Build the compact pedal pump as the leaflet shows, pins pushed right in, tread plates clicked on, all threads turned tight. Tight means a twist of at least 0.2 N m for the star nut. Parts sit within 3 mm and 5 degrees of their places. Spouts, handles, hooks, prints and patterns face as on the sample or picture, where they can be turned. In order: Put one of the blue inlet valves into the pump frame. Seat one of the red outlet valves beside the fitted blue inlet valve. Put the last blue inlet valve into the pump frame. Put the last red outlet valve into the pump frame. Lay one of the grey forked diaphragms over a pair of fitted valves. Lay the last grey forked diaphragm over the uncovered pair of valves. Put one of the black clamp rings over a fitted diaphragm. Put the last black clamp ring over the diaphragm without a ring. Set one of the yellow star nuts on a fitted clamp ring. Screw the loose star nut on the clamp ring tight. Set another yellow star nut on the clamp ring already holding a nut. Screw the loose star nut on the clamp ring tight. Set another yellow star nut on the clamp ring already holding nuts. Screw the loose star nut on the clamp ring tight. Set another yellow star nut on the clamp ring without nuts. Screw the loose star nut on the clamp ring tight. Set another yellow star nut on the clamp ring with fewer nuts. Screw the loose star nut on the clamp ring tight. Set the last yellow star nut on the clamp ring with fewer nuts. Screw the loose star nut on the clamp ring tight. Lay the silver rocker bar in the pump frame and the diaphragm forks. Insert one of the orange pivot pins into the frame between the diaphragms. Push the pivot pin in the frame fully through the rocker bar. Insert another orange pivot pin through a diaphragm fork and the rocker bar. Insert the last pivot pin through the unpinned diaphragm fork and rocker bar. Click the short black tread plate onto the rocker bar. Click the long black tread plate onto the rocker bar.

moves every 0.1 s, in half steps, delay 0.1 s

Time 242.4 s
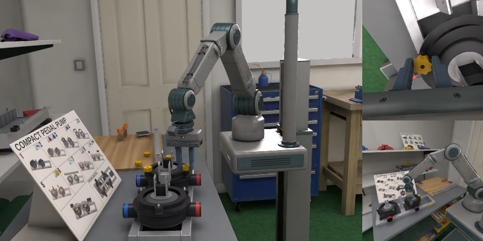C513 R501605548503600501413502550029e544498607

R505498504506616502500
R505498504506616502500
R505498504506616502500
R506498502506616502500
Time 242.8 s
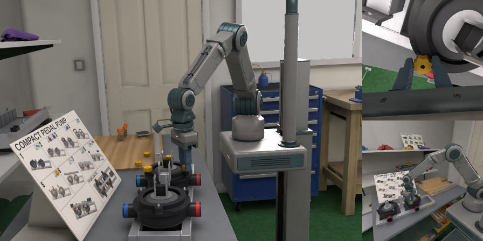C513 R501604548503600501478500598029e550499603

R506498502506616502500e536512472
R506498502507608500500
R506498502506570499500
R507498500506528499500
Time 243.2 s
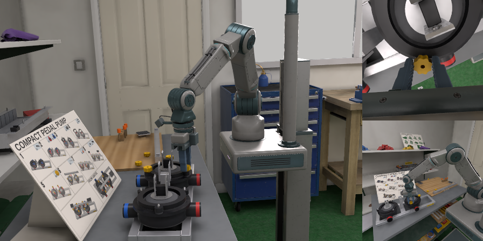C513 R501604548502600501547498588029e556501599

hold
hold
R507498500504544498500
R507498500504588498500
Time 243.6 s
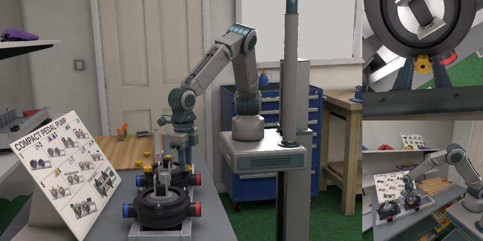C513 R501604548502600501558498582029e557501599

R507498500506612499500
R507498500506614499500
R506498499506614499500e532522471
R506498499506606499500
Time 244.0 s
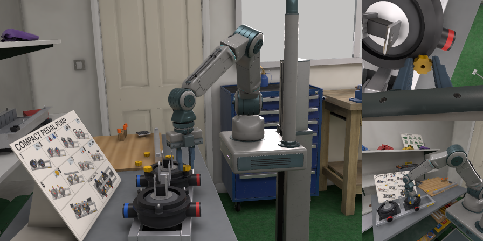C513 R501604548502600502599498515029e563504594

R506496499504568498500
R506496499503528500500
hold
hold
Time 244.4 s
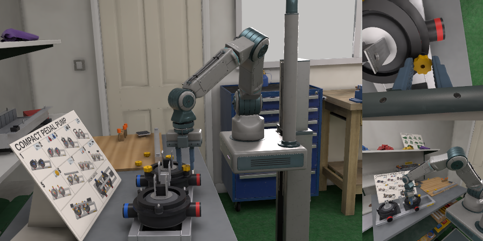C513 R501604548503600503599498483029e565506592

R506496499500532500500
R506496499502566501500
R506496499503582502500
R506496499503578502500
